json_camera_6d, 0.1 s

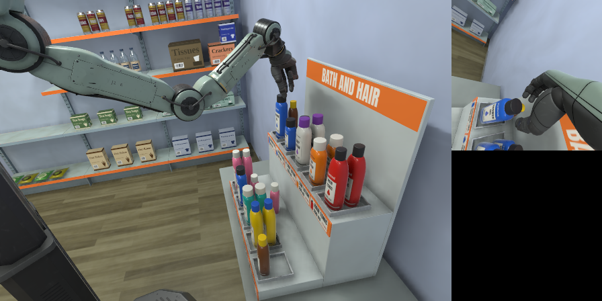R 241 -239 944, 33 86 39, 42 -50 75, 51, tips 19 21 149, 31 91 150, 8 91 150, -13 49 76. Base. Camera 748, -12 -86 -50
{"arm": {"position": [0.241, -0.239, 0.944], "rotation": [-0.846, 0.082, 0.527, 0.421, -0.503, 0.754], "gripper": 0.051, "thumb": [0.019, 0.021, 0.149], "index": [0.031, 0.091, 0.150], "middle": [0.008, 0.091, 0.150], "ring": [-0.013, 0.049, 0.076]}, "base": [0.000, 0.000, 0.000]}

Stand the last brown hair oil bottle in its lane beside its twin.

{"arm": {"position": [0.256, -0.238, 0.949], "rotation": [-0.870, 0.206, 0.448, 0.291, -0.519, 0.804], "gripper": 0.052, "thumb": [0.019, 0.020, 0.149], "index": [0.030, 0.092, 0.150], "middle": [0.008, 0.092, 0.150], "ring": [-0.013, 0.049, 0.080]}, "base": [0.000, 0.000, -0.001]}
